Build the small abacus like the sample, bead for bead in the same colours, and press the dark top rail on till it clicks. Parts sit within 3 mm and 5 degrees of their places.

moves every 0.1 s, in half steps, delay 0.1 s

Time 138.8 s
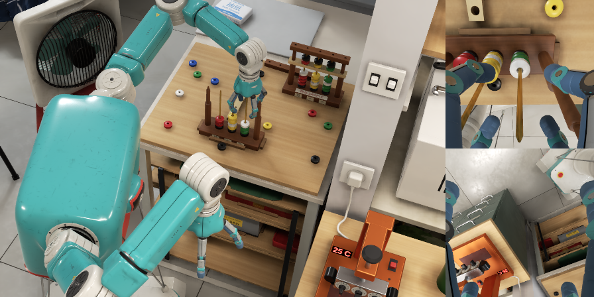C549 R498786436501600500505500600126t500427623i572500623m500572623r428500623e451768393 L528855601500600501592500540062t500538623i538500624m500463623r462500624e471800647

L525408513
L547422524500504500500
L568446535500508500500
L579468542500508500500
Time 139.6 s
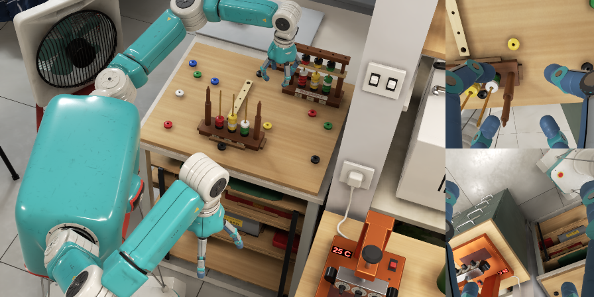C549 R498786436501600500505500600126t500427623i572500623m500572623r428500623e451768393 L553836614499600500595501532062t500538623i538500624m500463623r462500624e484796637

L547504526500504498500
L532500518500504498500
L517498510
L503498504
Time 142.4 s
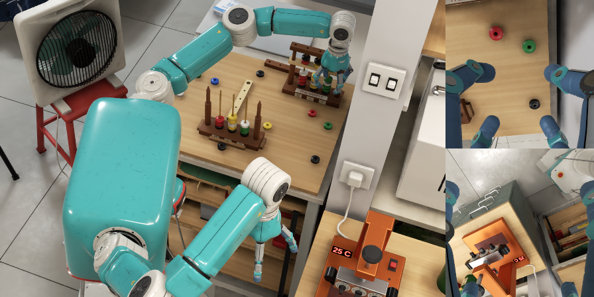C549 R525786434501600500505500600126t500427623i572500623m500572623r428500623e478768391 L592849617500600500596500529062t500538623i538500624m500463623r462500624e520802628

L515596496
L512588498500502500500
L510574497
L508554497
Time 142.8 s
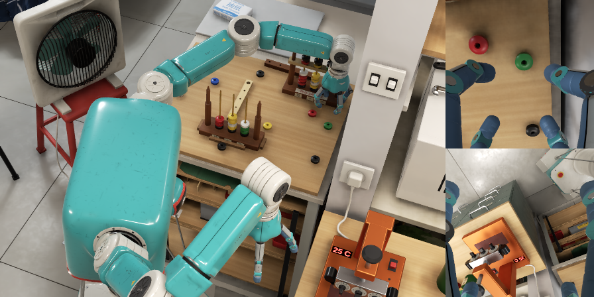C549 R525786434501600500505500600126t500427623i572500623m500572623r428500623e478768391 L595869616500600500596500528062t500538623i538500624m500463623r462500624e523812628

L504536497
L502516500
hold
hold
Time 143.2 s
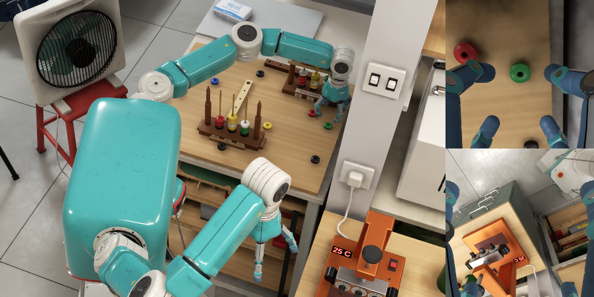C549 R525786434501600500505500600126t500427623i572500623m500572623r428500623e478768391 L596876615500600500596500528062t500538623i538500624m500463623r462500624e524816626

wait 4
L498496500
hold
L498496500
hold
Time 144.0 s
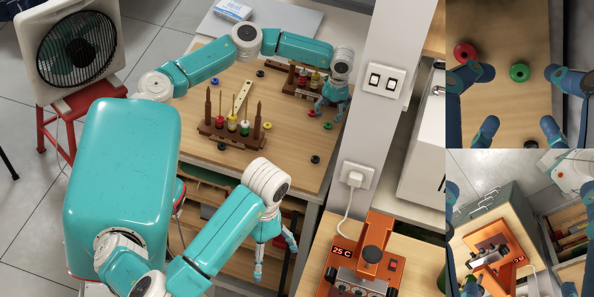C549 R525786434501600500505500600126t500427623i572500623m500572623r428500623e478768391 L596876615500600500596500528062t500538623i538500624m500463623r462500624e524816626

L498498500t500496500i495500500m500504500r505500500
L498514498t500495500i494500500m500505500r506500500
L496532498502500500500t500495500m500505500
L496546498t500495500i494500500m500505500r506500500
L498548498t500495500i494500500m500505500r506500500
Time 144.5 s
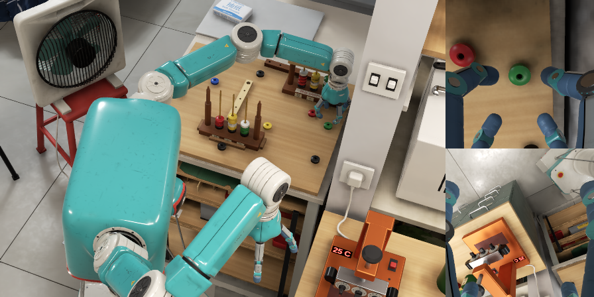C549 R525786434501600500505500600126t500427623i572500623m500572623r428500623e478768391 L596880615500600500596500528054t500533623i533500624m500466623r467500624e525818626

L498542500t500495500i494500500m500505500r506500500
L498534502t500495500i494500500m500505500r506500500
L498522500t500495500i494500500m500505500r506500500
L500514500t500495500i494500500m500505500r506500500
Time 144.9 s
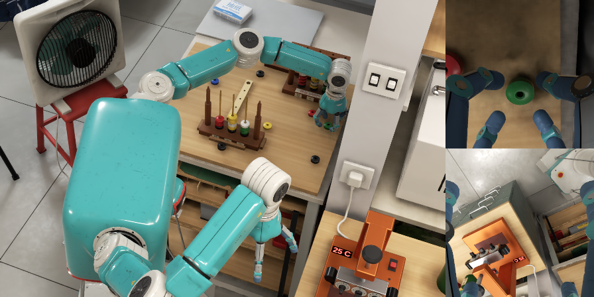C549 R525786434501600500505500600126t500427623i572500623m500572623r428500623e478768391 L596889615500600500596500528043t500527623i527500624m500472623r473500624e525822626

L500506500t500495500i494500500m500505500r506500500
L498502500t500495500i494500499m500505500r506500499
Lt500495500i494500499m500506500r507500499
Lt500495500i494500500m500506500
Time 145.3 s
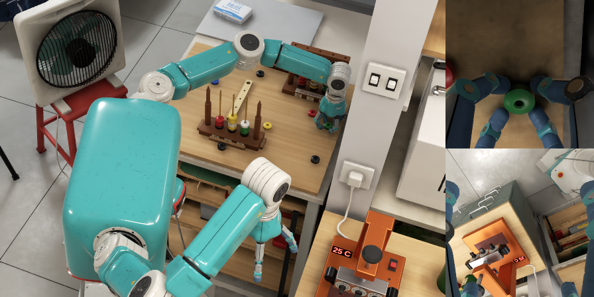C549 R525786434501600500505500600126t500427623i572500623m500572623r428500623e478768391 L596892615500600500596500528031t500522623i520500624m500477623r480500624e526824625

Lt500495500i499500500m500506500r501500500
Lt500499500i497500499m500502499r503500499
Lt500496497i492500496m500507496r509500496
L498496502t500494497i489500495m500509495r512500495
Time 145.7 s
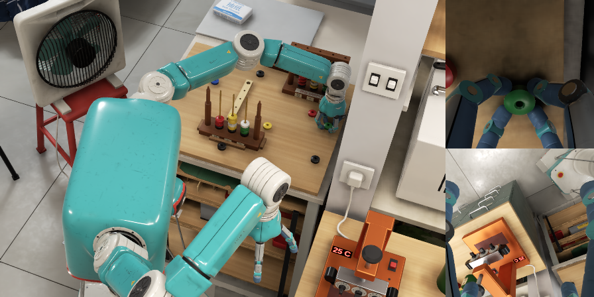C549 R525786434501600500505500600126t500427623i572500623m500572623r428500623e478768391 L596892615500600500596500528025t500519624i519500624m500480624r480500624e526823626

L496488499t500494497r511500495
L494476497i491500496m500507497r509500496
L489460495500498500500
L483446494
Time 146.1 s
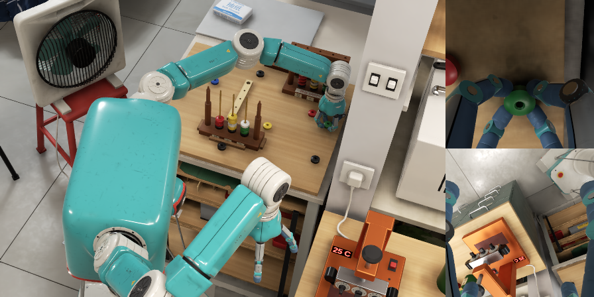C549 R525786434501600500505500600126t500427623i572500623m500572623r428500623e478768391 L595890615500600501596500528023t500518623i518500623m500482623r482500623e525822626

L469434490500496500500
L456426482
L444424479500496500500e461448533
L438426478498494500500
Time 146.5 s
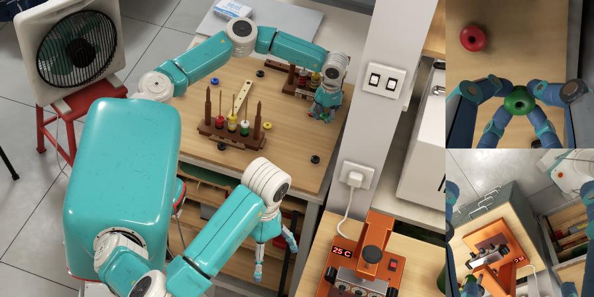C549 R525786434501600500505500600126t500427623i572500623m500572623r428500623e478768391 L589877612500600501595500531023t500518623i518500623m500482623r482500623e520814632

L436428478498494500500
L439428476500494502500
L439428476500494502500
L439428476500494500500
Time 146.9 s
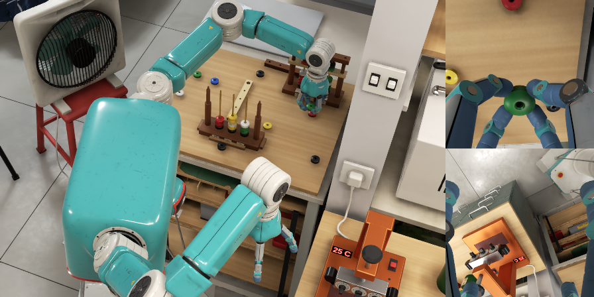C549 R525786434501600500505500600126t500427623i572500623m500572623r428500623e478768391 L576862607500600500594500535023t500518623i518500623m500482623r482500623e510805639

L436428478500494500500
L439428476500494502500
L446436479500494502500
L456448482
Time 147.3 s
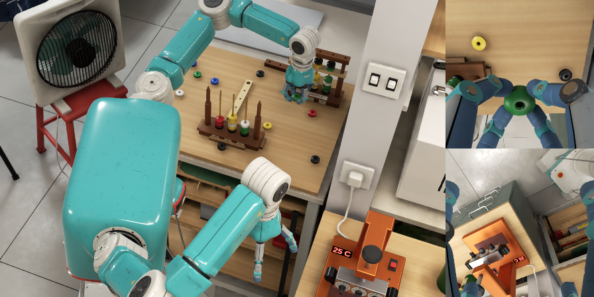C549 R525786434501600500505500600126t500427623i572500623m500572623r428500623e478768391 L563846602500600501592500539023t500518623i518500623m500482623r482500623e502799642

L467460488500498500500
L477470491
L486484496
hold
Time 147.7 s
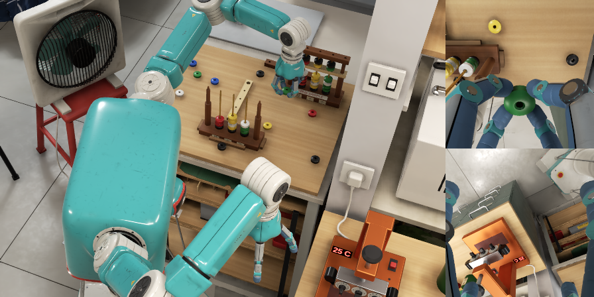C549 R525786434501600500505500600126t500427623i572500623m500572623r428500623e478768391 L556838600500600501591499541023t500518623i518500623m500482623r482500623e499796644

hold
hold
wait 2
L500500500
hold
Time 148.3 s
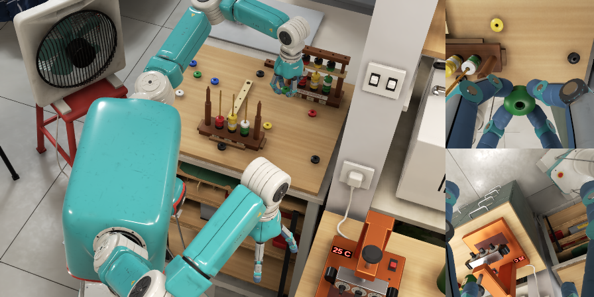C549 R525786434501600500505500600126t500427623i572500623m500572623r428500623e478768391 L555837599500600501591500541023t500518623i518500623m500482623r482500623e498796644

L498498500
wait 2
B499500500
B491500500
B476500500
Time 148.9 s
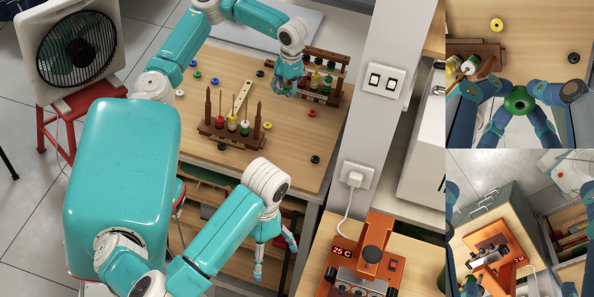C549 R525786434501600500505500600126t500427623i572500623m500572623r428500623e478768391 L555838599500600501591500541023t500518623i518500623m500482623r482500623e498796644

B462500500
B454500501
B452500501
Li491501496m500506498r509501496 B458500501
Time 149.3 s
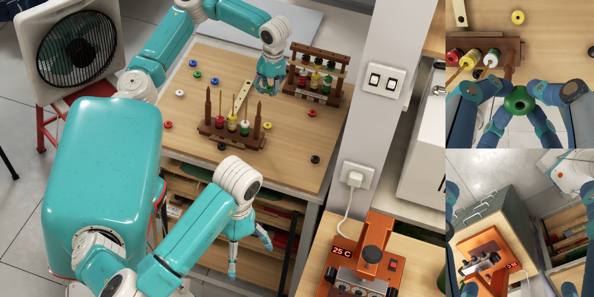C549 R510786434501600500505500600126t500427623i572500623m500572623r428500623e463768392 L540837600500600501591500541023t500518623i518500623m500482623r482500623e484796644

B470500501
hold
hold
hold
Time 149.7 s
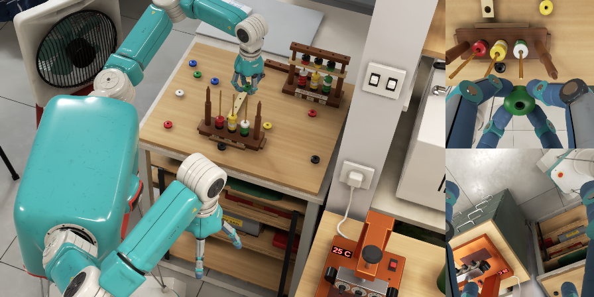C549 R497786435501600500505500600126t500427623i572500623m500572623r428500623e451768393 L527837601501600501591499541023t500518623i518500623m500482623r482500623e471796645

hold
hold
hold
hold
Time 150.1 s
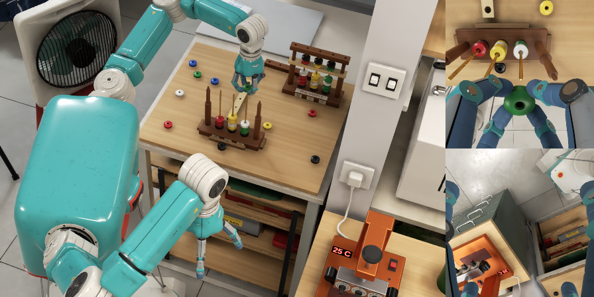C549 R497786435501600500505500600126t500427623i572500623m500572623r428500623e451768393 L527837601500600501591500541023t500518623i518500623m500482623r482500623e471796645

hold
hold
hold
L500518500i491501496r509501496
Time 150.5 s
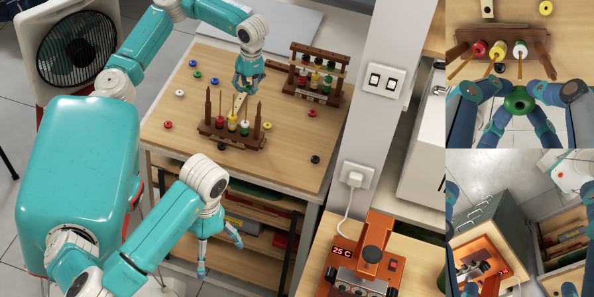C549 R498786435501600500505500600126t500427623i572500623m500572623r428500623e451768393 L528837601500600501591500541023t500518623i518500623m500482623r482500623e471796645

L500534500i491501496r509501496
L498534502i491501496r509501496
L498524502i491501496r509501496
L498518500i491501496r509501496
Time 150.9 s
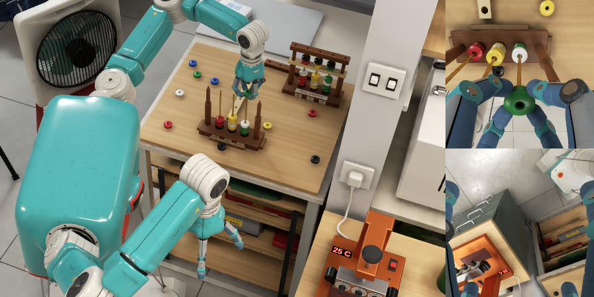C549 R498786435501600500505500600126t500427623i572500623m500572623r428500623e451768393 L528843601500600501591500541023t500518623i518500623m500482623r482500623e471798646

L498518500i491501496r509501496
L498526500i491501496r509501496
L498536502i491501496r509501496
L498558502i491501496r509501496
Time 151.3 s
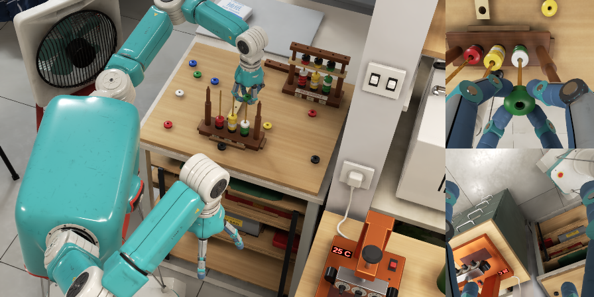C549 R498786435501600500505500600126t500427623i572500623m500572623r428500623e451768393 L528848601500600501591500541023t500518623i518500623m500482623r482500623e471799646

L500574500i491501496r509501496
L498570500i491501496r509501496
L498554500i491501496r509501496
L498528500i491501496r509501496
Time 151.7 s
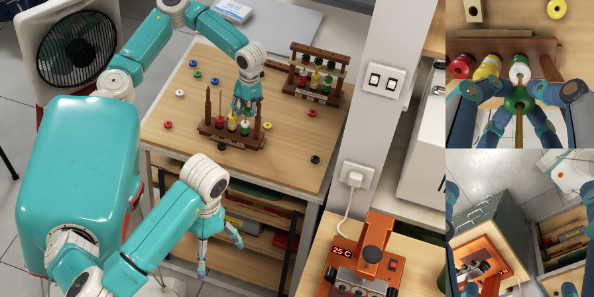C549 R498786435501600500505500600126t500427623i572500623m500572623r428500623e451768393 L528863601500600501591500541023t500518623i518500623m500482623r482500623e472803647

L498508500i491501496r509501496
Li491501496r509501496
Li491501496r509501496
Li491501496r509501496
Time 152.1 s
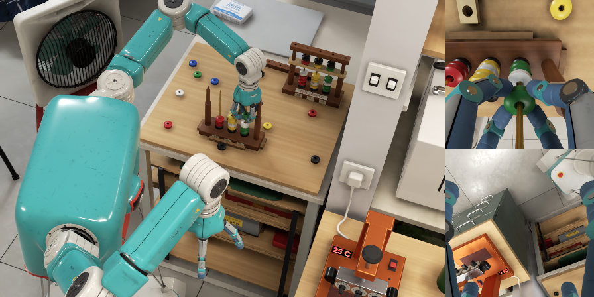C549 R498786435501600500505500600126t500427623i572500623m500572623r428500623e451768393 L528867601500600501591500541023t500518623i518500623m500482623r482500623e472805648

Li490501496r509501496
Lt500497499i495501498m500503499r505501498
Lt500499500i499500500m500501500r501500500
Lt500502500i502500500m500498500r499500500
